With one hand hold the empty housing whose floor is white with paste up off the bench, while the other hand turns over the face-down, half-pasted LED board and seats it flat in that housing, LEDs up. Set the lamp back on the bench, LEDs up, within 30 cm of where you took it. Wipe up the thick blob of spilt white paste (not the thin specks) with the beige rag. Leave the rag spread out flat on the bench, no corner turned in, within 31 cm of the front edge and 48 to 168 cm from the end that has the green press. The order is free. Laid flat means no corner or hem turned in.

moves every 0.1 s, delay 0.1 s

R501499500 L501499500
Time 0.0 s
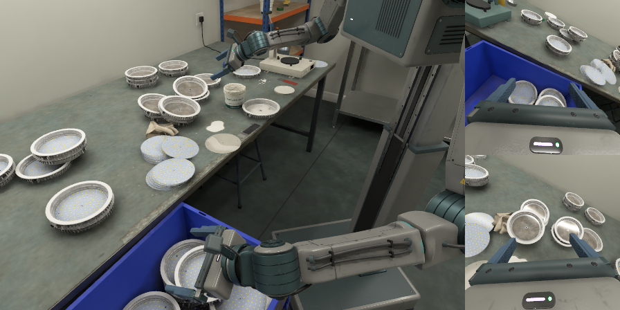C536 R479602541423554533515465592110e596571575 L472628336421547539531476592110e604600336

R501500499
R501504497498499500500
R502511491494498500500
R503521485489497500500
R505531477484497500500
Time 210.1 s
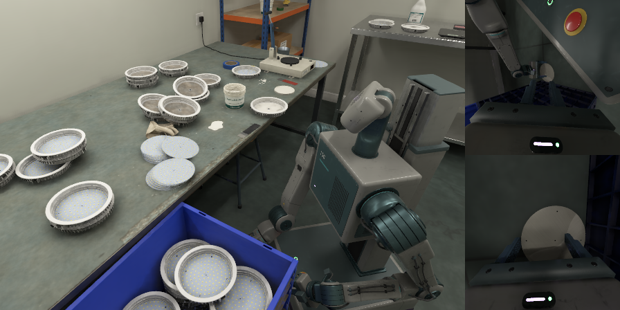C536 R486848428510598482449489415090e553747467 L551768398449571549551571451027e667741388

R498495499496500503500
R498495499496500503500
R499495498496500503500
R499496498496500502500
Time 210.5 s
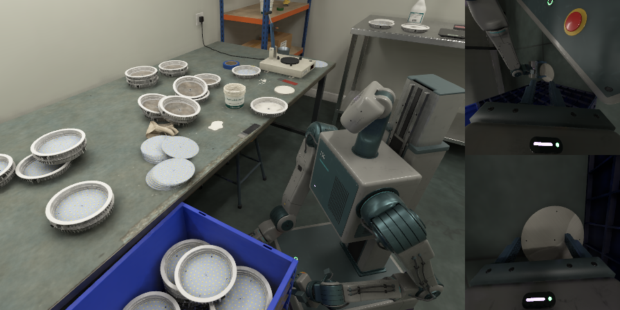C536 R486847428508597479449486415090e555749468 L551768398449571549551571451027e667741388

hold
R498497498
hold
hold
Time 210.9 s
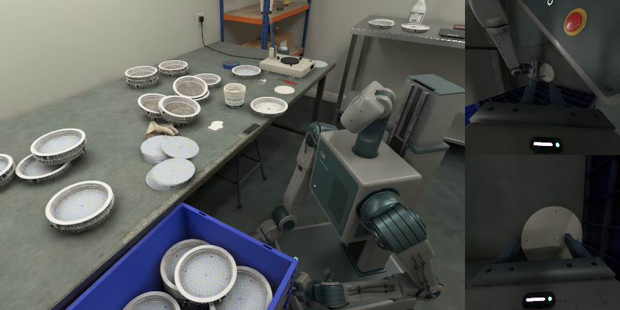C536 R486847428507597477450483415091e556749468 L551768398449571549551571451027e667741388

R499497498498500502500
R499496498497500502500
R499496498496500503500
R498495498496500503500
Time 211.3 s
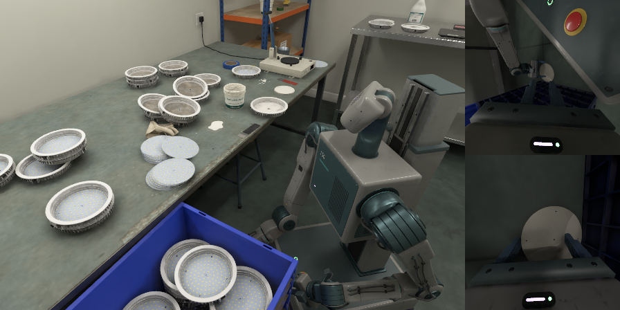C536 R486847428506597476450482416090e557750469 L551768398449571549551571451027e667741388

R498495498496500503500
R498495498496500503500
R498495498496500503500
R499495498496500502500
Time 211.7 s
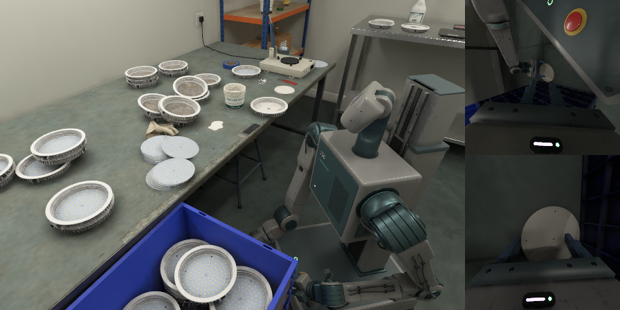C536 R486846428504596473450478416091e559751470 L551768398449571549551571451027e667741388

hold
hold
hold
hold
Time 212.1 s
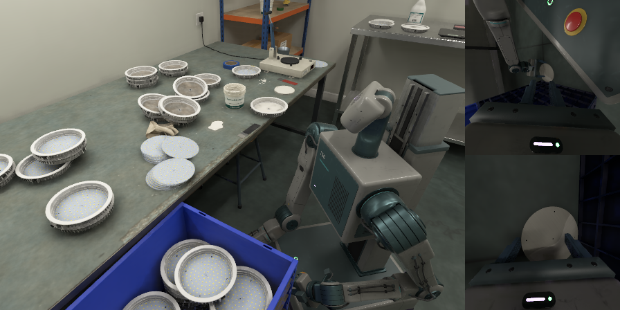C536 R486845428503595470450476417091e561751471 L551768398449571549551571451027e667741388

R498497498498500502500
R498496498497500503500
R498495498496500503500
R498495498496500503500
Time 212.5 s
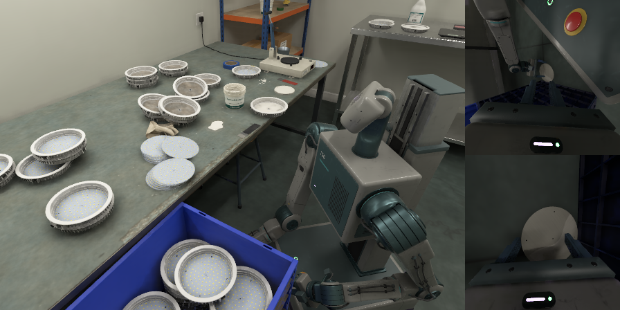C536 R486845428502595469450474417091e561751471 L551768398449571549551571451027e667741388

R498495498496500503500
R498495497496499503500
R498495497495499503500
R498494497
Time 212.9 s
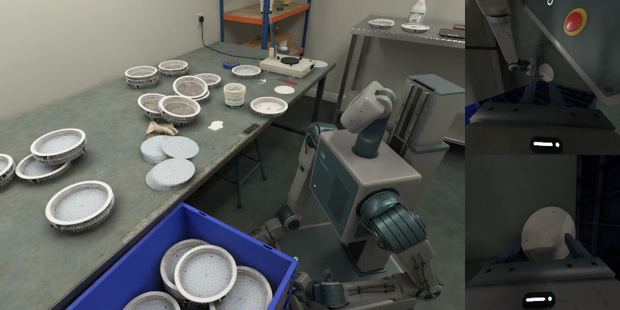C536 R486844428500594466451471418091e563752472 L551768398449571549551571451027e667741388

R498495498496500502500
hold
hold
hold
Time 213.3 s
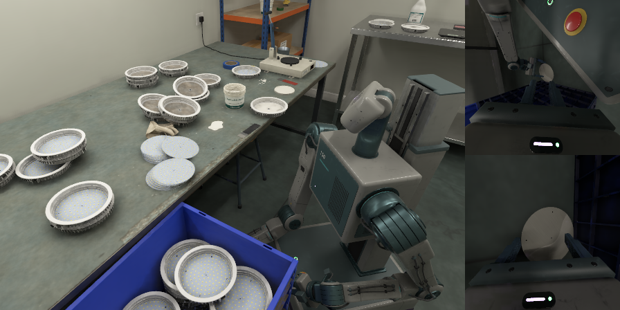C536 R486843428499593464452468419091e564753473 L551768398449571549551571451027e667741388

R498497497498500502500
R498495497497500502500
R498494497496500503500
R498494497496500503500
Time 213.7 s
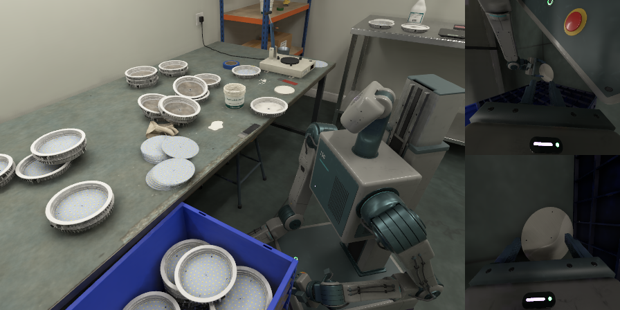C536 R486843428499593463452467419091e565753473 L551768398449571549551571451027e667741388

R498494497496500503500
R498494496495500503500
R498494496495500503500
R498494496495500503500
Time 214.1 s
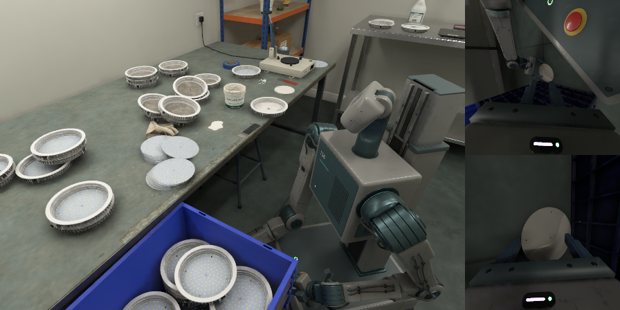C536 R486841428497591459452463420091e567754475 L551768398449571549551571451027e667741388

hold
hold
hold
hold
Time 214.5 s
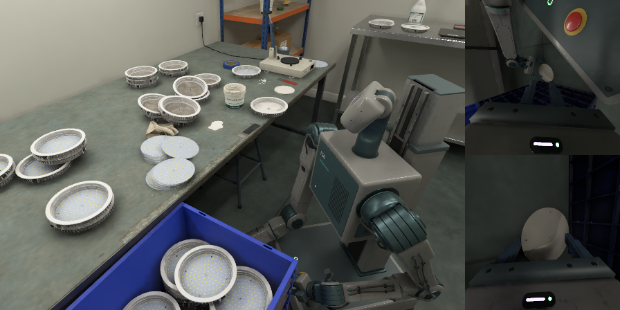C536 R486841428496590458453461421091e568754475 L551768398449571549551571451027e667741388

R498496497497500502500
R498495497496500503500
R498494497
R498494496496500503500
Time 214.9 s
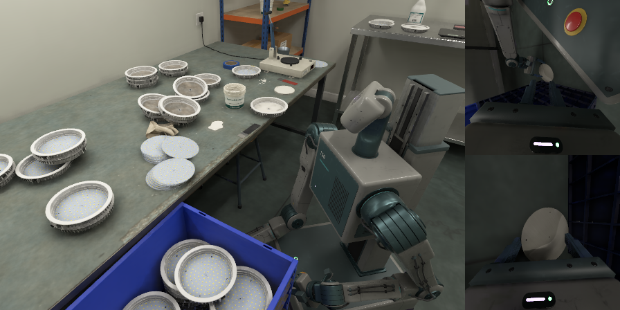C536 R486840428495590456453459422091e569754476 L551768398449571549551571451027e667741388

R497494496495500503500
R497495497495500503500
R497494497495500503500
R497494497495500503500
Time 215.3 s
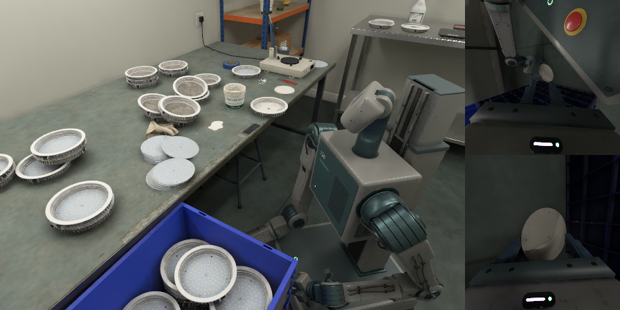C536 R486839428494589454453457423091e570755476 L551768398449571549551571451027e667741388

hold
hold
hold
R498498496
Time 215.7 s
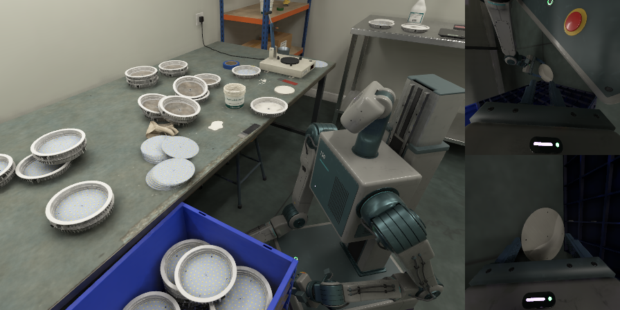C536 R486838429492587452454454424091e570755477 L551768398449571549551571451027e667741388

hold
hold
R498497496497499502500
R498496496496499503500
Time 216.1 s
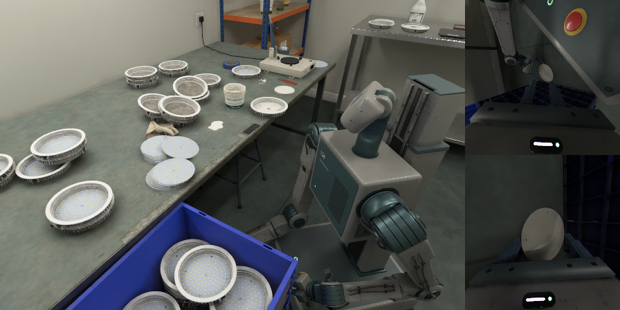C536 R486838429492587452454454424091e571755477 L551768398449571549551571451027e667741388

R498495496
R498495496496500503500
R497494496495500503500
R497494496495500503500
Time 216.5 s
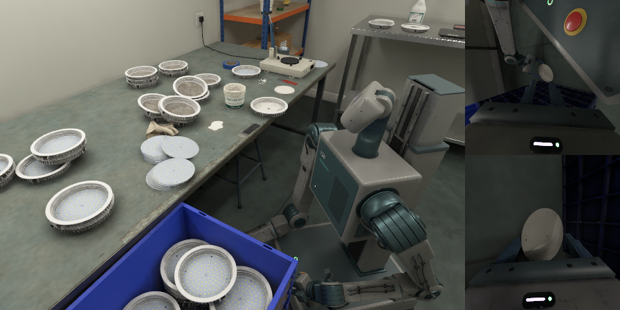C536 R486838429491586450455452425091e572755478 L551768398449571549551571451027e667741388

R497494496495500504500
hold
R498496496496500503500
hold
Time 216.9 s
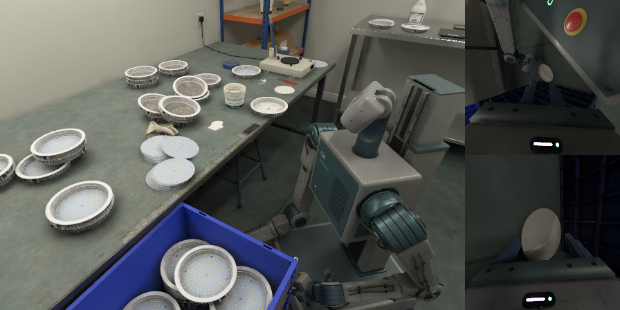C536 R486836429490584447456449426091e573756479 L551768398449571549551571451027e667741388

hold
hold
hold
R497497494496500502500
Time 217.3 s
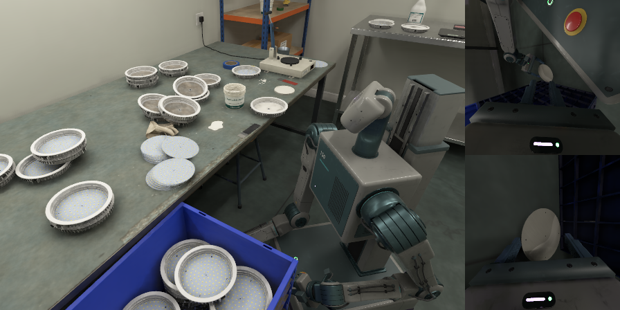C536 R486836429489584447456448427091e573756479 L551768398449571549551571451027e667741388

R496496493495500503500
R495496493494500504500
R495496492493500505500
R494496491492500506500
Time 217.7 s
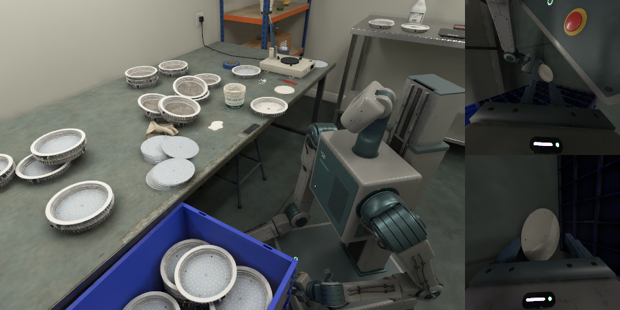C536 R486836429489583445456446428092e573756480 L551768398449571549551571451027e667741388

R494495490491500506507
R493495489491500506500
R496498494493500504500
R498498497
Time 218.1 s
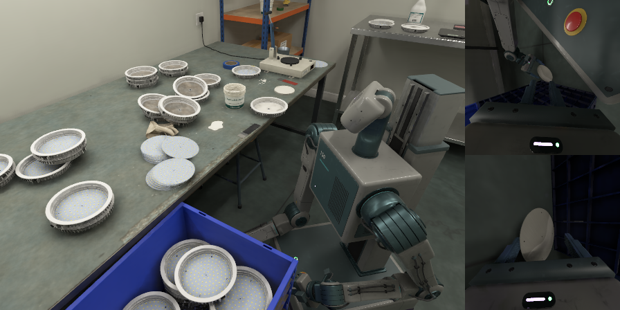C536 R485835426485578439459439432090e573756480 L551768398449571549551571451027e667741388

hold
hold
hold
hold
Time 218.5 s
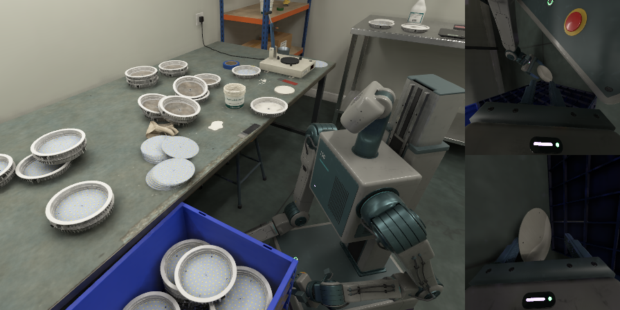C536 R484835425483575436460436434090e573756481 L551768398449571549551571451027e667741388

hold
hold
R500497500
R500496499499499500500
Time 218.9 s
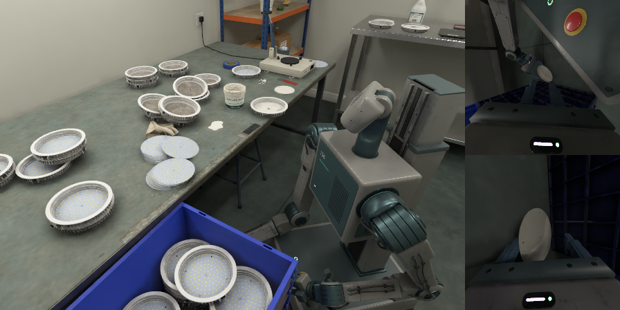C536 R484835426483575436460436435090e573756481 L551768398449571549551571451027e667741388

R499493499498499499500
R498491498497498499500
R498488498497498499500
R498487498497498498500
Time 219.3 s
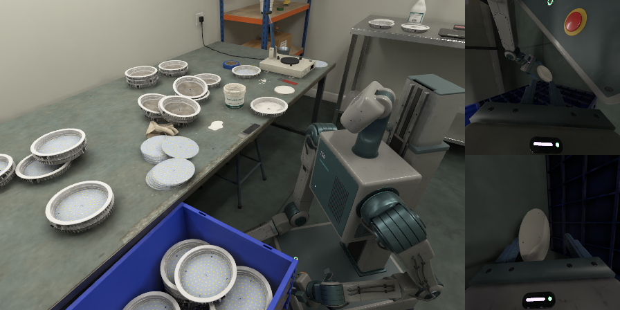C536 R484833425484574435460435435090e573756481 L551768398449571549551571451027e667741388

R498487498496498498500
R498488498496498498500
R498491498
R498492498498499499500
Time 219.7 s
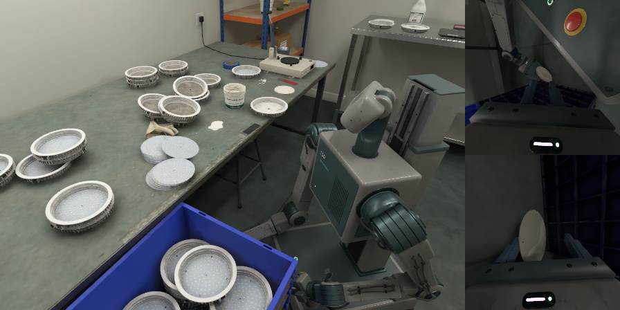C536 R483830425488572432461433437090e571756482 L551768398449571549551571451027e667741388

R499495499
hold
hold
hold
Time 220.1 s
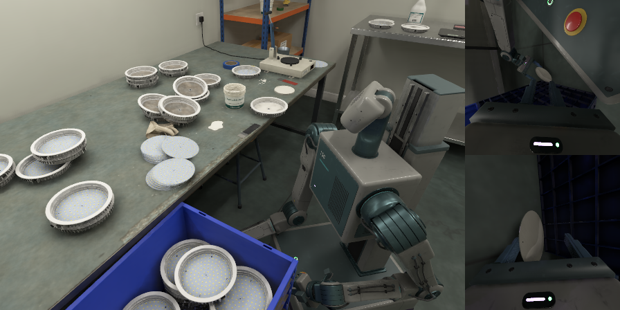C536 R483828424489571431460433437090e571756482 L551768398449571549551571451027e667741388

R500499500500500500460
R500499500500500500460
R500499500500500500460
hold
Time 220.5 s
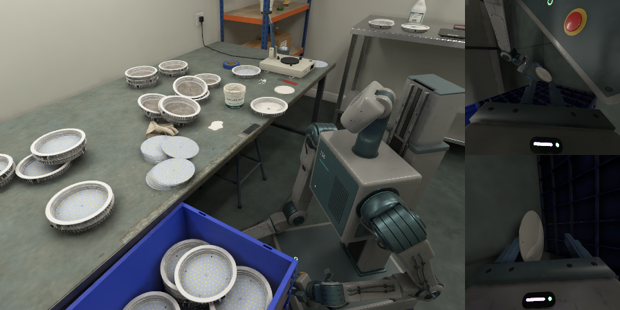C536 R483828424489571431460433437090e571756482 L551768398449571549551571451027e667741388

hold
R500498500500500500460
R500498500500500500460
R500498500500500500460
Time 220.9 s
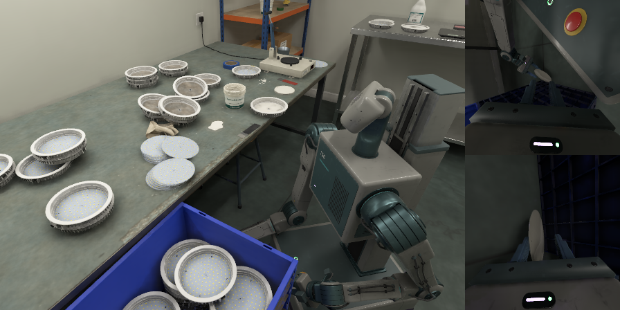C536 R483828424489571431460433437050e571756482 L551768398449571549551571451027e667741388

R500499500500500500460
R500499500500500500479
hold
hold
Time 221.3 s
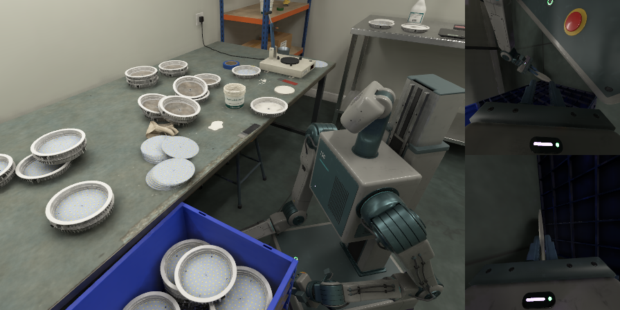C536 R483828424489571431460433437010e571756482 L551768398449571549551571451027e667741388

hold
hold
hold
hold
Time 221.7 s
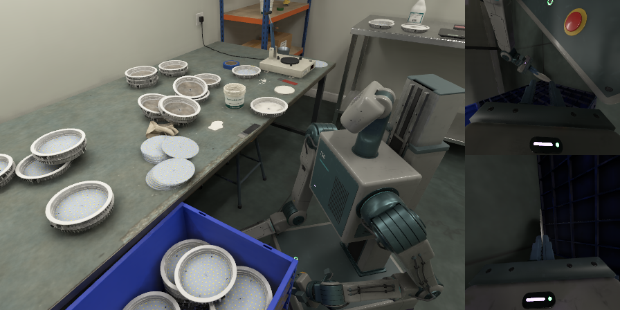C536 R483828424489571431460433437002e571756482 L551768398449571549551571451027e667741388

R501497501
R501495502
R502490503
R503486504
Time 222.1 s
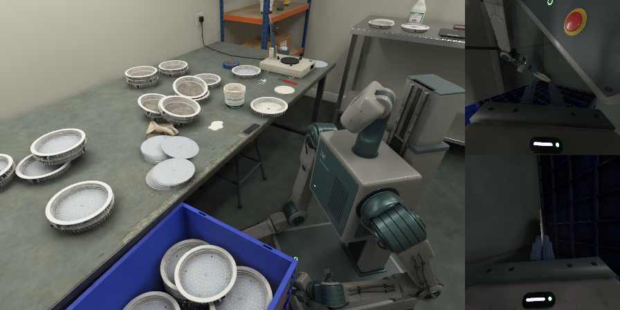C536 R483828424489571431460433437001e571756482 L551768398449571549551571451027e667741388

R505481506
R506476508500500501500
R508470510500501502500
R510464511500501503500
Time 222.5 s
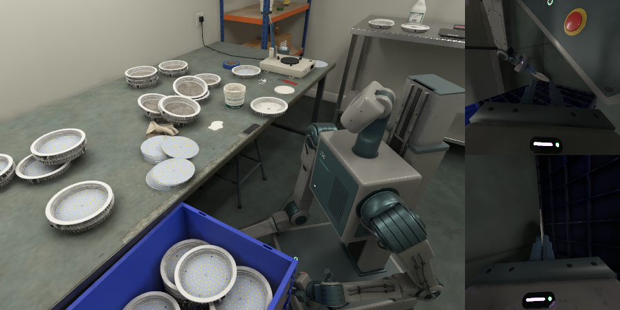C536 R484823426489571431460433437001e574756483 L551768398449571549551571451027e667741388

R513460513500502503500
R515456515499502504500
R519455517499503505500
R523457518500503506500
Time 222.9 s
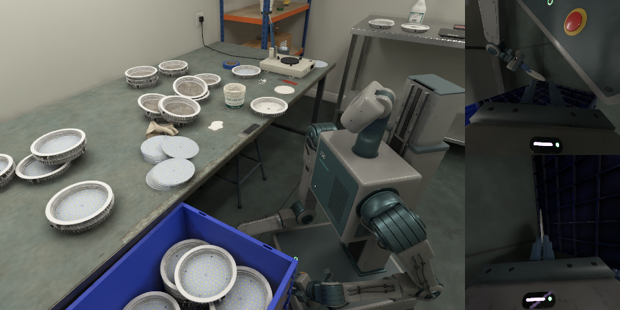C536 R488810431485571431461432438001e586758487 L551768398449571549551571451027e667741388

R529460520500504507500
R534464521500505507500
R539467523500505508500
R540469523500505508500
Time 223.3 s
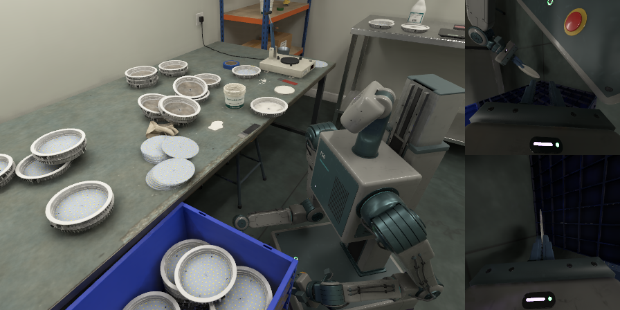C536 R496799437477570432463430439001e597758491 L551768398449571549551571451027e667741388

R538473522500505508500
R534477519500505507500
R527482514500504506500
R519487510
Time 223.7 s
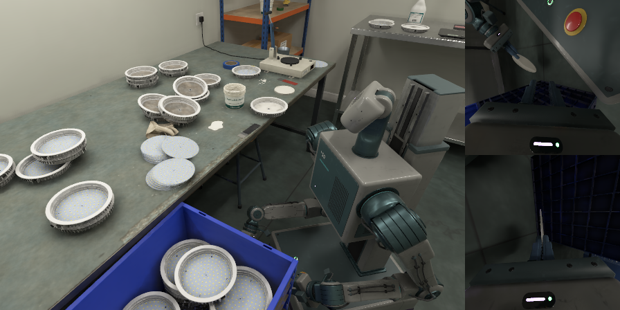C536 R508790444468568434466427441001e615755496 L551768398449571549551571451027e667741388

R511492506
hold
R502498501500500501500
hold
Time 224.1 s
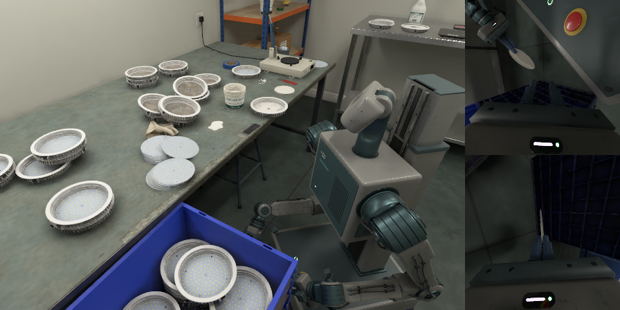C536 R513787447464567435467426442001e621753499 L551768398449571549551571451027e667741388

R500499500
hold
R500499500 L500498500
R500496500e500497500 L500496500e500497499
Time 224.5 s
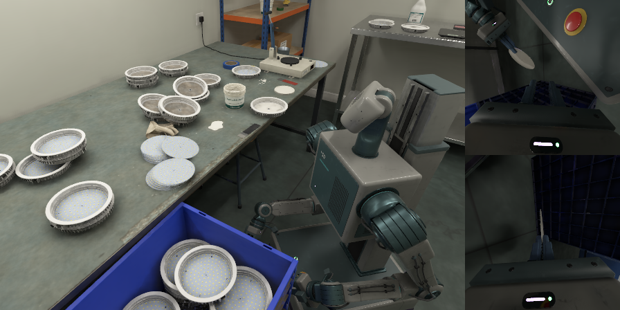C536 R513787447464567435468425442001e622752499 L551768398449571549551571451027e667741388

R500492500e500493500 L500492500e500493499
R500488500e500488500 L500488500e500488499
R500484500e500484500 L500484500e500484499
R500480500e500480500 L500480500e500480500
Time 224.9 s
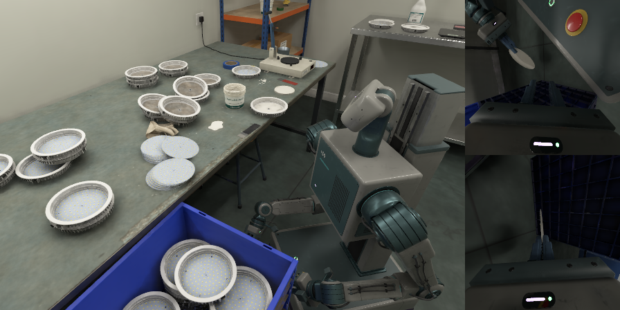C536 R513785447464567435468425442001e622751499 L551766398449571549551571451027e667740388

R500475500e500476500 L500476500e500476500
R500471500e500473500 L501471500e500473500
R500467500e500472500 L501467500e500472500
R500465500e500472500 L501465500e499472499
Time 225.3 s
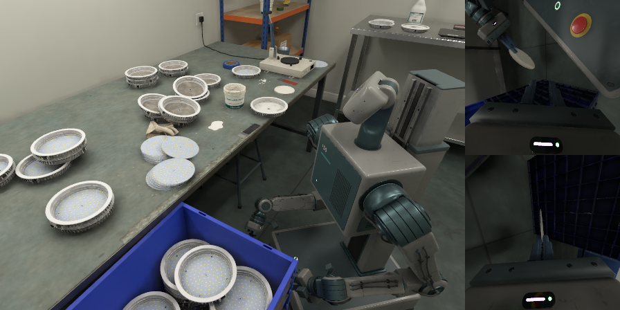C536 R513778447464567435468425442001e622744499 L551759398449571549551571451027e666733388

R500466500e500472500 L500466500e499473499
R500469500e500472500 L500469500e499473500
R500471500e500472500 L500472500e500472500
R500471500e500472500 L500472500e500472500
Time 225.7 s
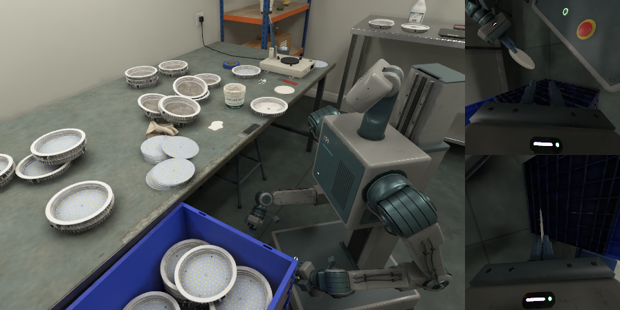C536 R513767447464567435468425442001e622735499 L551748398449571549551571451027e666724388

R500471500e500472500 L500472500e500472500
R501470500e500472500 L500471500e500472500
R501471500e500472500 L500472500e500472500
R501471500e500472500 L500471500e500472500
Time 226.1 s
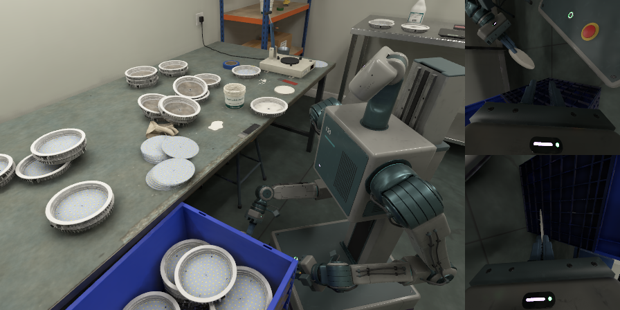C536 R513758447464567435468425442001e622726499 L551740398449571549551571451027e666715388

R500472500e500472501 L500471500e500472500
R500472500e500472501 L500472500e500472500
R500472500e500472501 L500472500e500472500
R500471500e500472500 L500471500e500472500
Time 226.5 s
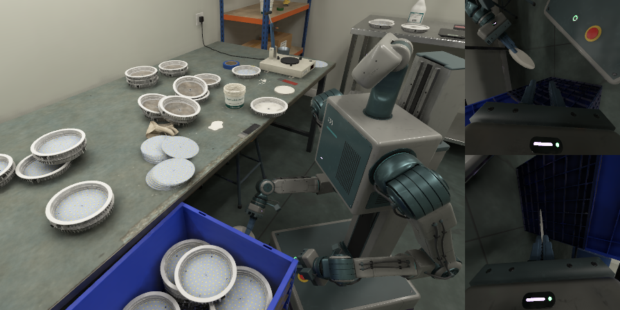C536 R513750447464567435468425442001e622717499 L551731398449571549551571451027e666706388

R500471500e500472500 L500471500e500472500
R500471500e500472500 L500471500e500472500
R500471500e500472500 L501472500e500472500
R500472500e500472501 L501472500e501472500
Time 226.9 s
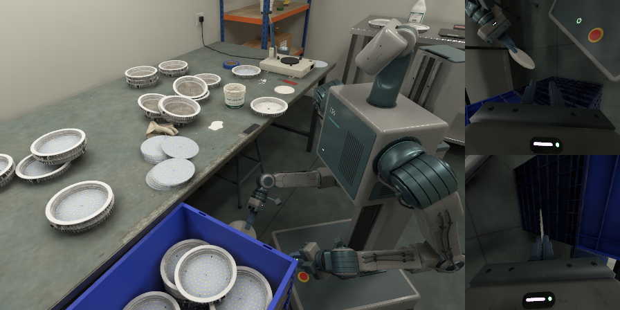C536 R513741447464567435468425442001e622708499 L551722398449571549551571451027e666697388

R500472500e500472501 L501472500e501472500
R500472500e500472501 L500472500e500472500
R500470500e500472500 L500471500e500472500
R501470500e500472500 L500471500e500472500
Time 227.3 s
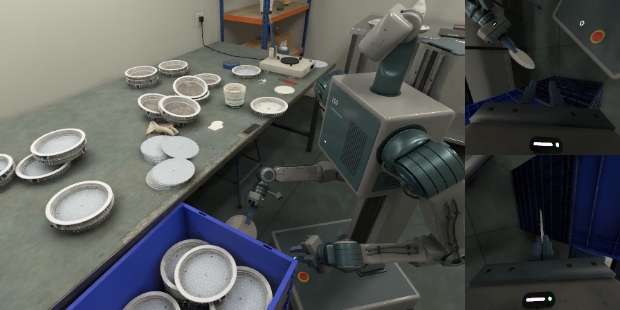C536 R513732447464567435468425442001e622699499 L551713398449571549551571451027e666688388

R501471500e500472500 L500471500e500472500
R501471500e500472500 L500471500e500472500
R500472500e500472501 L500471500e500472500
R500471500e500472500 L500471500e500472500
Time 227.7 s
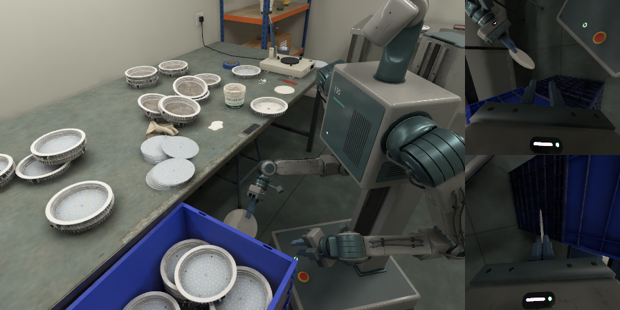C536 R513723447464567435468425442001e622690499 L551704398449571549551571451027e666680387

R500472500e500472501 L500472500e500472500
R500471500e500472501 L500472500e500472500
R500471500e500472501 L500472500e500472500
R500470500e500472500 L501470500e500472500
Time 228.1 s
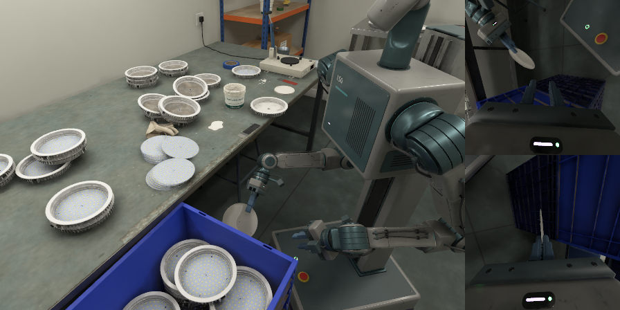C536 R513714447464567435468425442001e622682499 L551695398449571549551571451027e666671387

R500471500e500472500 L501471500e500472500
R500471500e500472500 L501471500e500472500
R500471500e500472500 L500472500e500472501
R500471500e500472501 L500471500e500472501
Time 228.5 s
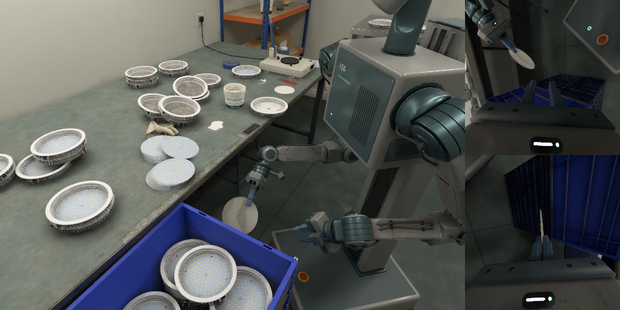C536 R513705447464567435468425442001e622673499 L551686398449571549551571451027e666662387

R501471500e500472501 L500472500e500472501
R501472500e500472501 L500472500e500472500
R501472500e500472501 L500472500e500472500
R500474500e500472501 L500474500e501471500
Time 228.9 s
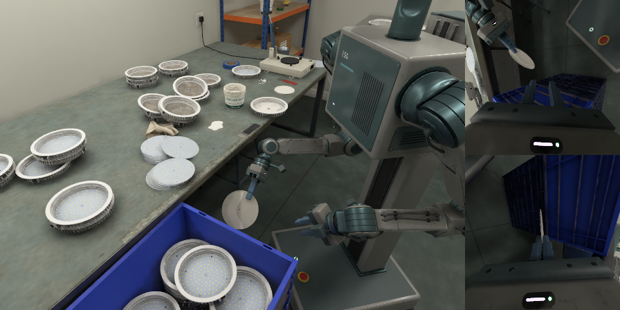C536 R513696447464567435468425442001e622664499 L551677398449571549551571451027e666653388

R500477500e500471501 L500477500e501471500
R500481500e500476501 L501481500e501476501
R500485500e500483500 L501486500e501482501
R500490500e500490500 L501490500e501490500
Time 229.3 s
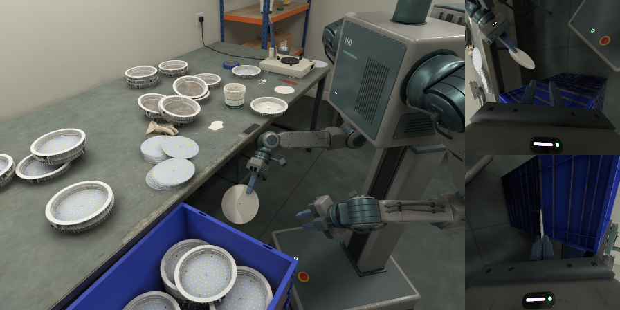C536 R513689447464567435468425442001e622655499 L551670398449571549551571451027e666644387

hold
hold
hold
hold
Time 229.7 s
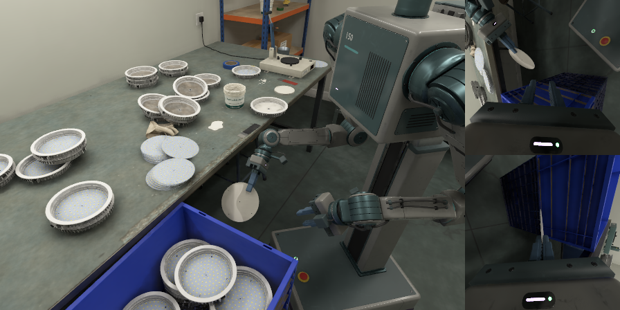C536 R513687447464567435468425442001e622652499 L551668398449571549551571451027e667641387

R501497500 L500498500
R501494500e500496501 L500495500e500496501
R501489500e500490501 L500489500e500491501
R500482500e500483501 L500482500e500483501
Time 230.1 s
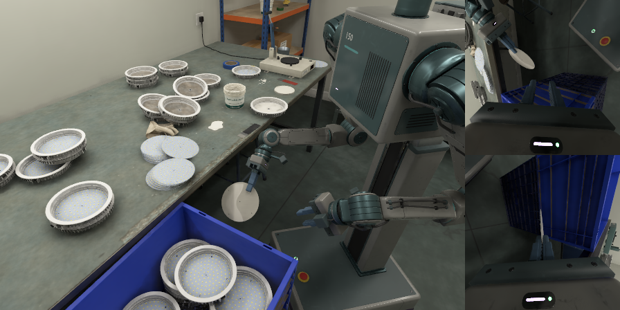C536 R513687447464567435468425442001e622652499 L551668398449571549551571451027e667641387

R500476500e500477501 L500476500e500477500
R500469500e500473500 L500469500e500473500
R500465500e500471500 L501465500e499472500
R500464500e500471500 L501464500e499472500
